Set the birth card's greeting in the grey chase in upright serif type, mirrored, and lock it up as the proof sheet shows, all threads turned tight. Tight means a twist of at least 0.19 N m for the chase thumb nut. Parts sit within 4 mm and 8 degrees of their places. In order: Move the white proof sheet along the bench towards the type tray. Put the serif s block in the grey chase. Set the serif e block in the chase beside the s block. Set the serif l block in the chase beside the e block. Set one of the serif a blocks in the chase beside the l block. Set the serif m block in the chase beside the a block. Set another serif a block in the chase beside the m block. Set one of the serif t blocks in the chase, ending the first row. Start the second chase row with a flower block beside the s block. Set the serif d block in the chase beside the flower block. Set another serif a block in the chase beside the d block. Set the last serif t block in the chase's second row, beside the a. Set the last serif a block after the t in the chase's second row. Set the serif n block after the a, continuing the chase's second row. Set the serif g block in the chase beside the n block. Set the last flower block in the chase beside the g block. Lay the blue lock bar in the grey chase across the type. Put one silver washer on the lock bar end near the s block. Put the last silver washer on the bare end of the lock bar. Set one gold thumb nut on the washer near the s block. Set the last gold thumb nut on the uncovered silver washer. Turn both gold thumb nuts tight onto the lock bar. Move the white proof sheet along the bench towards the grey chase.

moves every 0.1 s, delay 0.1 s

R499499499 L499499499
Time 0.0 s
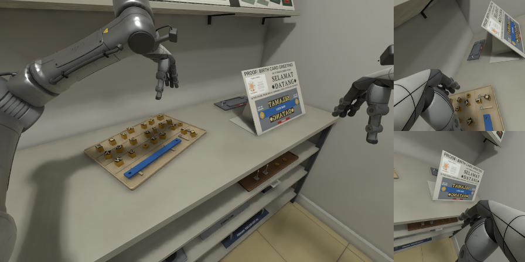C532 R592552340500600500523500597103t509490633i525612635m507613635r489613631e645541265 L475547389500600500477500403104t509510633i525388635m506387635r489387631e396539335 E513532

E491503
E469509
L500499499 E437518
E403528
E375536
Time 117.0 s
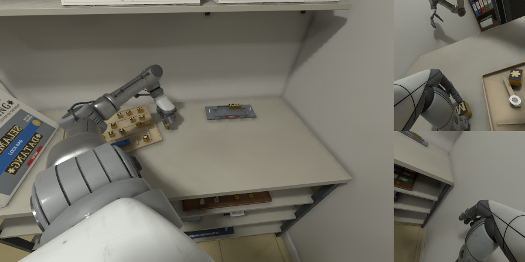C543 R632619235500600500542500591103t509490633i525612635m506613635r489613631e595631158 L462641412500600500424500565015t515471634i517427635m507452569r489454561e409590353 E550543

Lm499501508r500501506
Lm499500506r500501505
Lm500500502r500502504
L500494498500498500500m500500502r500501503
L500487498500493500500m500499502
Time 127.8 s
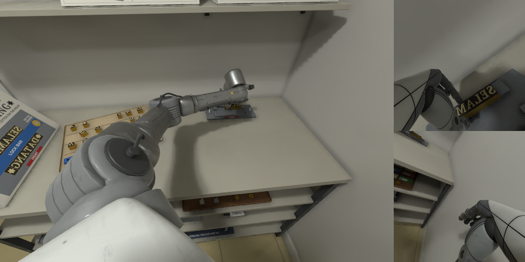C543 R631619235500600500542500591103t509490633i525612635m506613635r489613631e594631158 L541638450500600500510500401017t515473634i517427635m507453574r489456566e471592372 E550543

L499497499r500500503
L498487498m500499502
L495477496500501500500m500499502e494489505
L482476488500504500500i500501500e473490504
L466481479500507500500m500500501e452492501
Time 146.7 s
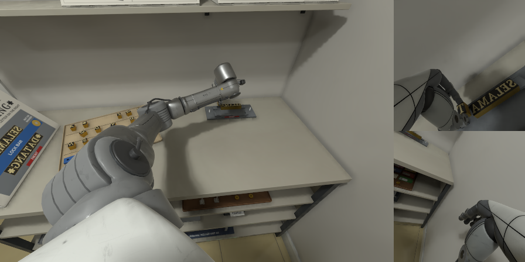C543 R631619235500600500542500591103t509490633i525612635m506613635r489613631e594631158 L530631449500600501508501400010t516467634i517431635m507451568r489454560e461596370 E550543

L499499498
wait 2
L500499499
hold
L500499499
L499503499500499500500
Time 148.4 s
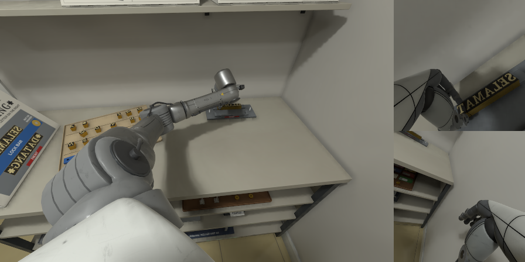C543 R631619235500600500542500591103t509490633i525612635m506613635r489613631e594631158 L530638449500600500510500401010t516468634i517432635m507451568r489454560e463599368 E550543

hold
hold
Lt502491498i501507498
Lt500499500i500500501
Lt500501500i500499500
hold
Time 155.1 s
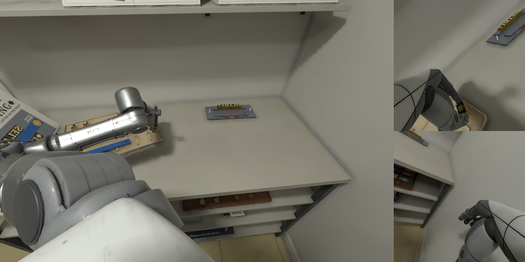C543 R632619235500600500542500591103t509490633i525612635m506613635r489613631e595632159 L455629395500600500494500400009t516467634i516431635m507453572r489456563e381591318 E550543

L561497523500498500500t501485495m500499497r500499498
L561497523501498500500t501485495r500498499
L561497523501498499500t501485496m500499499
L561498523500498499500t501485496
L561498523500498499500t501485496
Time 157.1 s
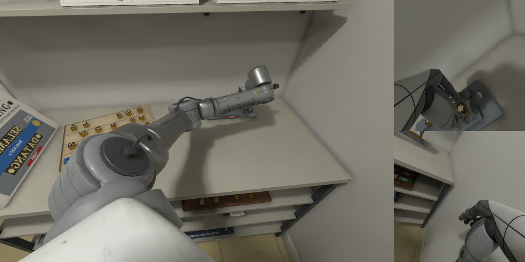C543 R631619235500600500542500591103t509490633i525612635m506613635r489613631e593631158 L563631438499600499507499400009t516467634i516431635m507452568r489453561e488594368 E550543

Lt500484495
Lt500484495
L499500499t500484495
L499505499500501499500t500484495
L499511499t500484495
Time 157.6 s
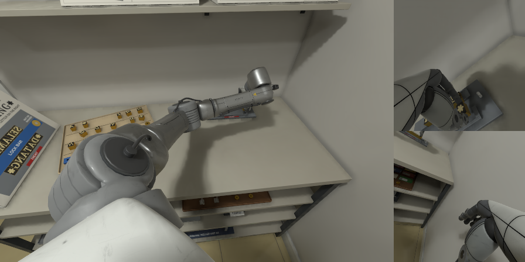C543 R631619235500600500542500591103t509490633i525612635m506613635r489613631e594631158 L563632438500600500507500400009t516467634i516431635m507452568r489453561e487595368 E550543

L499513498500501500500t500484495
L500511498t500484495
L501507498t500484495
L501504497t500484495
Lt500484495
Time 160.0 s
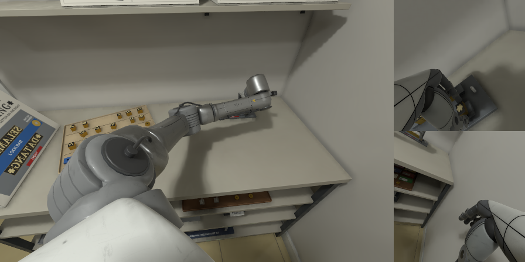C543 R631619235500600500542500591103t509490633i525612635m506613635r489613631e594631158 L564638437500600500506500400014t515470633i517426635m507453571r489455563e487598367 E550543

L494478499t500502500i500499500m500500507r500501506
L479476497500498500500t500501500
L462481495500497500500e466498507
L445489495500496500500m500500501r500500501e450501506
L436495494499495500500
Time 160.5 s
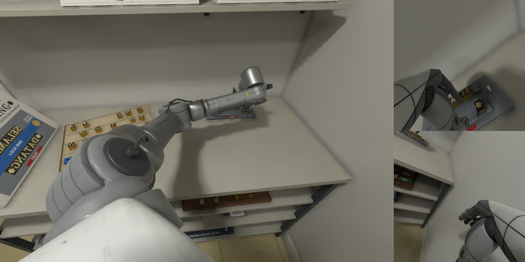C543 R631619235500600500542500591103t509490633i525612635m506613635r489613631e593631158 L552629436501600501509501400017t515473634i517425635m507453579r489457571e479596369 E550543

L432500493499495500500
L432500493499495501500
L432500493499495501500
L432500493499495501500e442494489
L432500493499495501500e442489487
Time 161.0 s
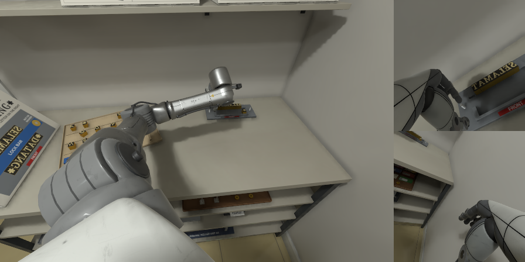C543 R631619235500600500542500591103t509490633i525612635m506613635r489613631e594631158 L518629433501600501518501402017t515473634i517425635m507453579r489457571e447598367 E550543

L432499493499495500500
L432500492499495500500
L432500492499494501500
L432499493499494501500
L433499493500495501500
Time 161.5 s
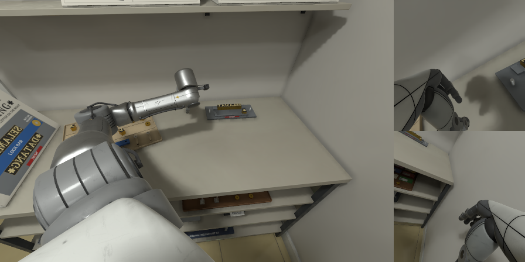C543 R632619235500600500542500591103t509490633i525612635m506613635r489613631e594631158 L482629429501600500527500404017t515473634i517425635m507453579r489457571e417592357 E550543

L432499492500495501500
L432499492500495501500
L433499492500495501500e465492467
L433500492500494501500e469494467
L433500493500494501500
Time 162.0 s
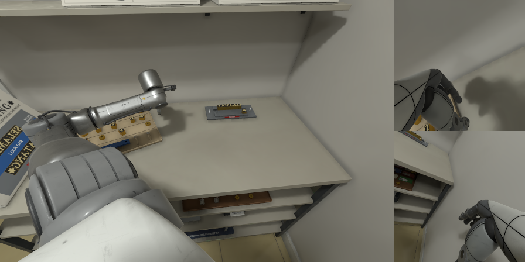C543 R632619235500600500542500591103t509490633i525612635m506613635r489613631e594632159 L447629426501600500535500406017t515473634i517425635m507453579r489457571e394588340 E550543

L435500493500495501500
L441501493500496501500
L450504494500496501500
L468510496500497501500
L484515497e497503493
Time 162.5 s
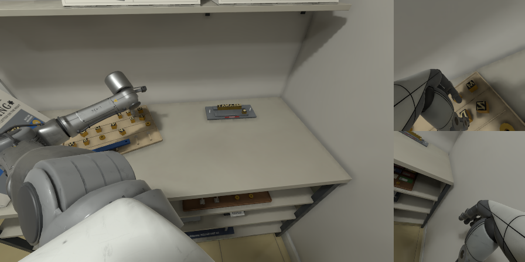C543 R632619235500600500542500591103t509490633i525612635m506613635r489613631e595632159 L417630424501600500543500410017t515473634i517425635m507453579r489457571e383588324 E550543

L495511498
L499503499
hold
hold
L500504498500499500500
L501509499
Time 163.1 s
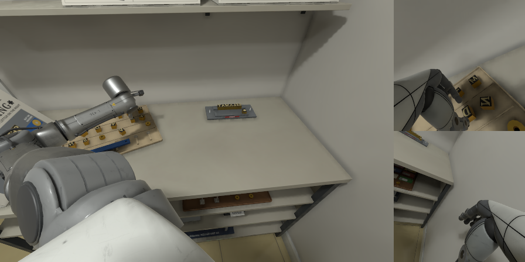C543 R632619235500600500542500591103t509490633i525612635m506613635r489613631e595631159 L414634423500600500543500410017t515473634i517425635m507453579r489457571e382589322 E550543

L501511499
L500510499
L500507498
L500503499
hold
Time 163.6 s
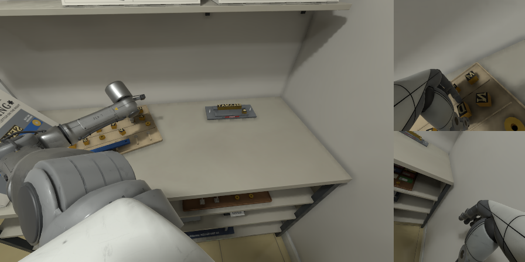C543 R632619235500600500542500591103t509490633i525612635m506613635r489613631e595631159 L414640423500600500544500410017t515473634i517425635m507453579r489457571e383592321 E550543

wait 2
Lt500497500i499503500
Lt501495500i500504500
Li500504500
Lt501496500i500505500
Lt501496500i500505500
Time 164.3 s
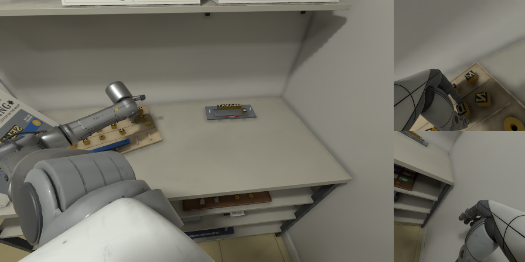C543 R632619235500600500542500591103t509490633i525612635m506613635r489613631e595631159 L415640423500600500544500410012t515469634i517428635m507453579r489457571e383592321 E550543

Lt500501500i500501500
Lt500494498i501506498r500500499
Lt501487496i502513496m500500497r500500497
Lt501483495i502516495
Lt501484495m500500496r500500497
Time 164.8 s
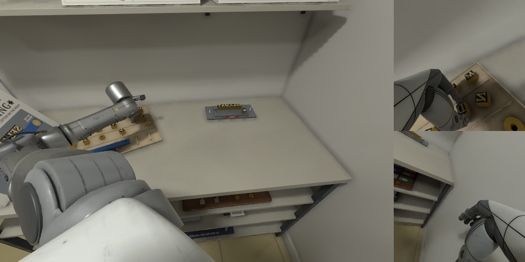C543 R632619235500600500542500591103t509490633i525612635m506613635r489613631e595631159 L414640423500600500544500410009t516468634i517431635m507453578r489457569e383592321 E550543

L500492498t501484495i502516495m500500497r500500497
L500482498t501484495m500500497r500500497
L508474499t501484495m500500497r500500497
L523471501500502500500t501484495m500500497r500499497
L540476504500503500500t501484495m500500497r500499497e509488523
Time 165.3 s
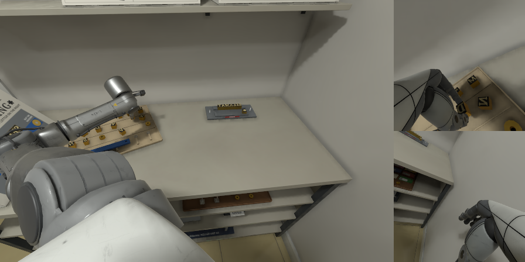C543 R632619235500600500542500591103t509490633i525612635m506613635r489613631e595631159 L417633423500600500544500410009t516467634i516431635m507453573r489457565e383590322 E550543

L554487505500504500500t501484496m500500497r500499497e515492529
L562495506500505500500t501484496m500500497r500499498e521497533
L564498506500505500500t501484495m500499498e526500535
L564497505500505500500t501484495m500499498r500498499e529498536
L564497505500505499500t501484495
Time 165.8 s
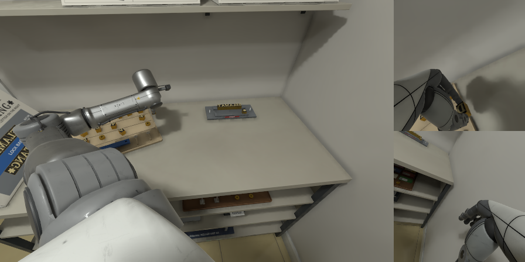C543 R632619235500600500542500591103t509490633i525612635m506613635r489613631e595631159 L447629426499600500537500407009t516467634i516431635m507452569r489455561e392587337 E550543

L565497505500506499500t501484495m500499499
L565497505500506499500t501484495
L565498505500505499500t501484495
L565498505500505499500t501484495
L564497506500505499500t501484495
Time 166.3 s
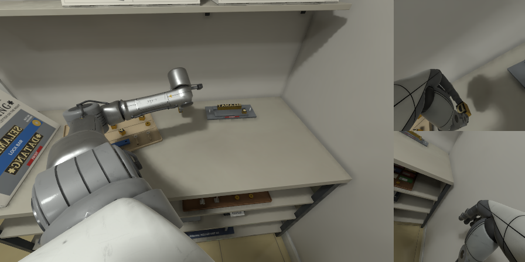C543 R632619235500600500542500591103t509490633i525612635m506613635r489613631e594631159 L481628430499600500528500404010t516467634i516431635m507451568r489453560e412589355 E550543

L564497505500505499500t501484495
L565498505500506499500t501484495
L565498505501506499500t500484495
L564498505501505499500t500484495i503516495e556506514
L564498505501505499500t500484495e558503512
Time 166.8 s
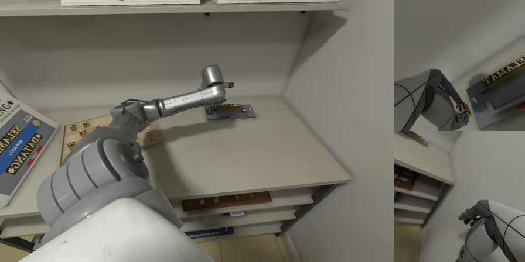C543 R632619235500600500542500591103t509490633i525612635m506613635r489613631e594631158 L515628433499600500519500402010t516467634i516431635m507451568r489453560e440595366 E550543

L564498505501505499500t500484495e559501509
L564499505500505499500t500484495
L560499505500505499500t500484495
L553500504501505499500t500484495
L540504502t500484495
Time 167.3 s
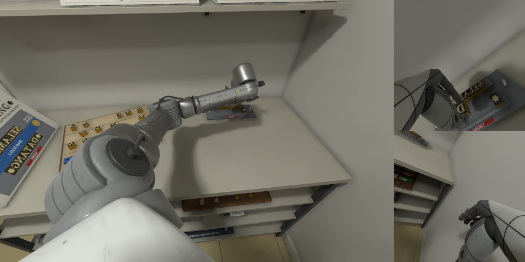C543 R631619235500600500542500591103t509490633i525612635m506613635r489613631e594631158 L548627436499600499510499401010t516467634i517431635m507451568r489453560e470594371 E550543

L524510501501502499500t500484495
L510511500t500484495
L502507499t500484495
Lt500484495
Lt500484495
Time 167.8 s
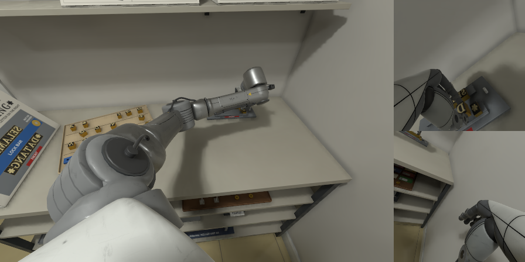C543 R631619235500600500542500591103t509490633i525612635m506613635r489613631e594631158 L558631437499600500507500400010t516467634i517431635m507451568r489453560e482595369 E550543

Lt500484495
Lt500484495
L499499500t500484495
L498499500t500484495
Lt500484495
Lt500484495
Lt500484495
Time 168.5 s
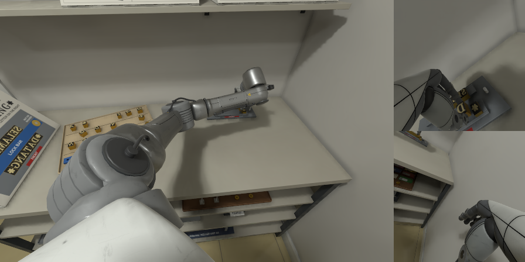C543 R631619235500600500542500591103t509490633i525612635m506613635r489613631e594631158 L558631437500600500507500400010t516467634i517431635m507451568r489453560e482595369 E550543

Lt500484495
Lt500484495
L500504499500499500500t500484495
L500510499500498500500t500484495
L499513499t500484495
L500511499t501484495
L501507498t501484495
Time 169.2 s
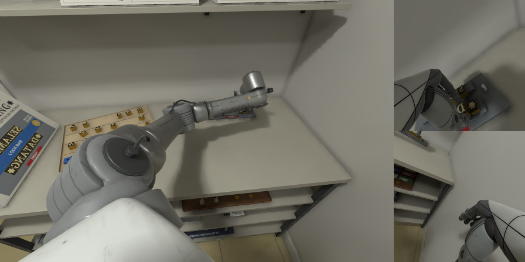C543 R631619235500600500542500591103t509490633i525612635m506613635r489613631e594631158 L558636437500600500509500400010t516467634i517431635m507451568r489453560e482597368 E550543

L502504497t501484495
Lt501484495
L500500498t501484495
Lt500485496
Lt500485496
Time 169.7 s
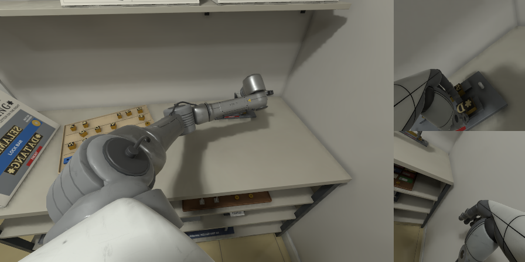C543 R631619235500600500542500591103t509490633i525612635m506613635r489613631e594631158 L558638437500600500509500400009t516467634i517431635m507451568r489453560e483598367 E550543

L499499499t500485496
Lt500485495
Lt500488496i501513496
Lt500496499i500504499
Lt500501500i500499500
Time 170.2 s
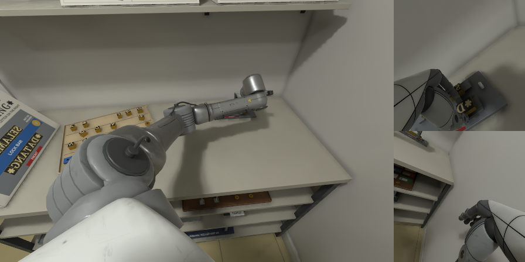C543 R631619235500600500542500591103t509490633i525612635m506613635r489613631e594631158 L558638437500600500509500400010t516467634i517431635m507451568r489453560e483598367 E550543

hold
Lt500501500i501500500
L499499499t500501500i501500500
Lt499503500i500498500
Li500497500
hold
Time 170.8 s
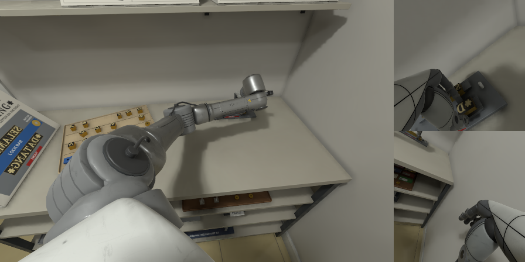C543 R631619235500600500542500591103t509490633i525612635m506613635r489613631e594631158 L558638437500600500509500400014t515470634i517427636m507451568r489453560e483598367 E550543

Lt500502500i500499500m500501505r500502504
Lm499501506r500501506
Lt500502500i499500500m499500506r500501506
Lm499500506r500501506
Lm500501505r500502505
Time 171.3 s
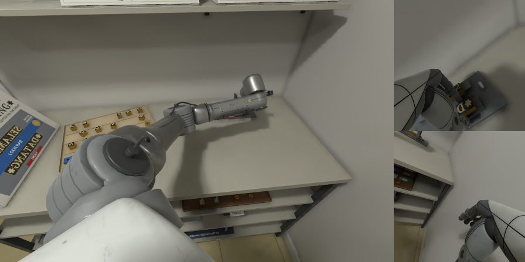C543 R631619235500600500542500591103t509490633i525612635m506613635r489613631e594631158 L558638437500600500509500400018t515473634i517425636m507452574r489455567e483598367 E550543

L499497499m500501504
L499488499m500500502
L495478500500502500500m500500502r500500501e495489506
L480476502500508500500e474488509
L463480505500516500500
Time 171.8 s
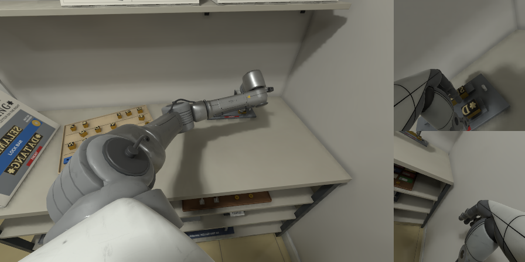C543 R631619235500600500542500591103t509490633i525612635m506613635r489613631e593631158 L557632437500600500507500400018t515473634i516425636m507453579r489457571e481596369 E550543

L447489508500523499500
L437495509499527499500
L432499509499528500500
L432499509499529500500
L433499507499529500500
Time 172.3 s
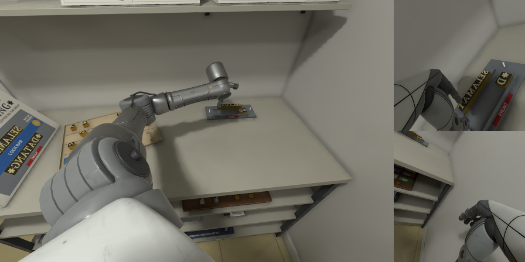C543 R631619235500600500542500591103t509490633i525612635m506613635r489613631e594631158 L528629441499600500463500407018t515473634i516425636m507454579r489457571e447590370 E550543

L433498505500529499500
L432498501500530499500
L431498497499529499500
L432498492499529500500
L434498487500529500500
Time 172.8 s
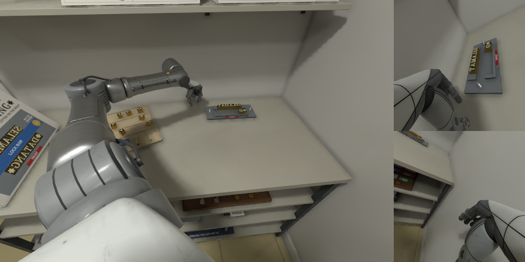C543 R632619235500600500542500591103t509490633i525612635m506613635r489613631e594631158 L493629443500600500421500439018t515473634i516425636m507454579r489457571e416572363 E550543

L435498483500529500500
L436498478499528500500
L437498474498527500500
L438499470498527500500
L440499467499527500500
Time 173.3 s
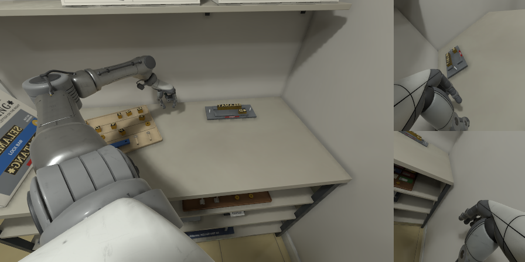C543 R632619235500600500542500591103t509490633i525612635m506613635r489613631e594631158 L459628432500600502401501485018t515473634i516425636m507453579r489457571e401564353 E550543

L442499464499526501500
L442499463498526501500
L443500462498526501500e486499485
L444500462498525501500e486495485
L445500463498524501500e487496485
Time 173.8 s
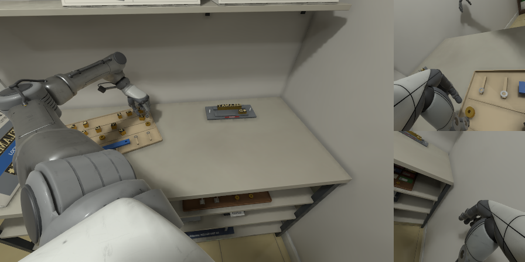C543 R632619235500600500542500591103t509490633i525612635m506613635r489613631e594632158 L429629414501600502405500532018t515473634i516425636m507453579r489457571e391566342 E550543

L450502467499522501500e489498487
L458504472499519501500
L473511481498512501500
L486516489499506501500
L495511495
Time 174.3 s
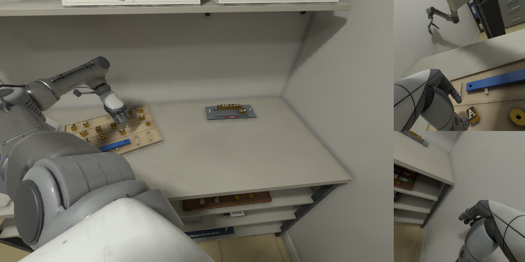C543 R632619235500600500542500591103t509490633i525612635m506613635r489613631e595631159 L409632401501600501420500560018t515473634i516425636m507453579r489457571e385565335 E550543

L498503498499501501500
L499499498
hold
hold
hold
L500504499
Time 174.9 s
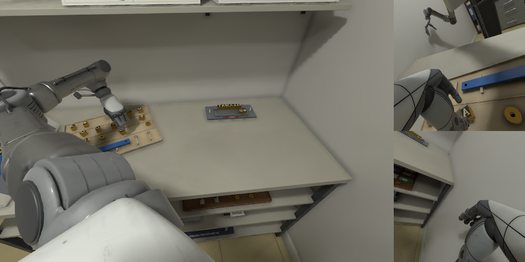C543 R632619235500600500542500591103t509490633i525612635m506613635r489613631e595631159 L408634400500600500421500561018t515473634i516425636m507453579r489457571e385567335 E550543

L501509500
L501511499
L500510499
L499507498
L500503499
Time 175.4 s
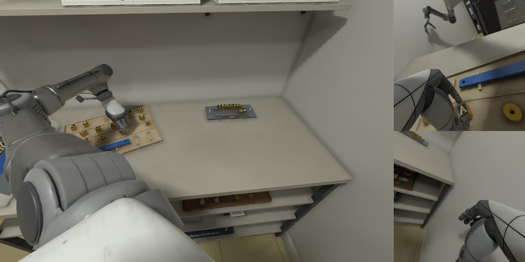C543 R632619235500600500542500591103t509490633i525612635m506613635r489613631e595631159 L408639400500600500421500561018t515473634i516425636m507453579r489457571e386570336 E550543

hold
hold
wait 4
L501498498
hold
hold
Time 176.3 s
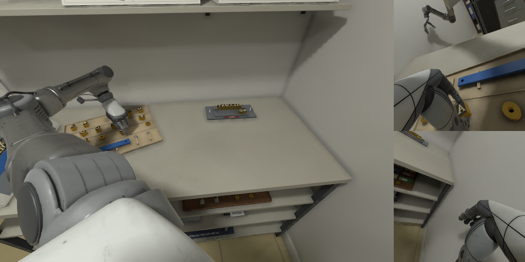C543 R632619235500600500542500591103t509490633i525612635m506613635r489613631e595631159 L409640400500600500421500561018t515473634i516425636m507453579r489457571e386570336 E550543

hold
Lt501497500i500504500
Lt501496500i500506500
Li500506500
Lt500497501i500506500
Lt500499500i500507499
Lt500495499i501507498r500500499
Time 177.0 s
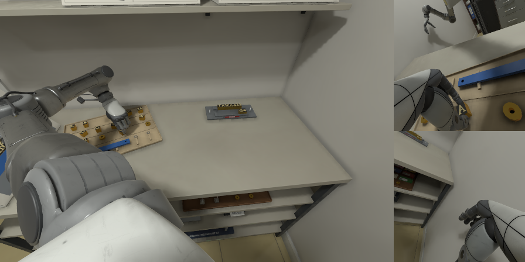C543 R632619235500600500542500591103t509490633i525612635m506613635r489613631e595631159 L409640400500600500421500561012t515470635i516431636m507453580r489457571e386570336 E550543

Lt501488496i502512496m500500497r500500497
Lt502482494i503516494
L500493499t501482495m500500496r500500497
L500482499t501482495i502517495m500500497r500500497
L506474503501497500500t501482495m500500497r500500497e498485500
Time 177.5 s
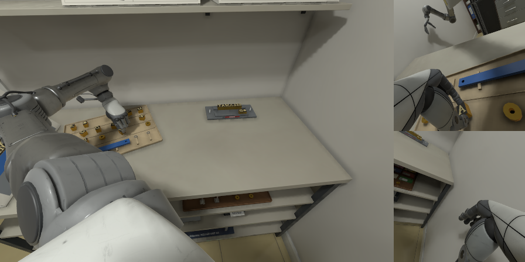C543 R632619235500600500542500591103t509490633i525612635m506613635r489613631e595631158 L409638400500600500421500561010t515469634i517433635m507453576r489457568e386570335 E550543

L517471510500491500500t501482495m500500497r500500497e502484506
L531477520500485500500t502482495i503517494m500500497r500499497e508491513
L545487530500480500500t502482495m500500497r500499497e513497516
L551496534500477500500t502482495m500500497r500499497e516500519
L553498535501475499500t502483495m500500497e516500519
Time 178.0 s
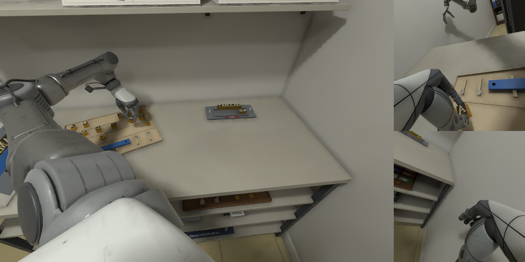C543 R632619235500600500542500591103t509490633i525612635m506613635r489613631e595631159 L424628411499600500409499540010t515469634i517433636m507453571r489456563e388564340 E550543

L554497535501475499500t501482495m500499497r500499498
L554497535501475499500t501482495
L555497534502474499500t501482495m500499499r500498499
L556498532502473499500t501482495e518499517
L557498529502473499500t501482495e518496516
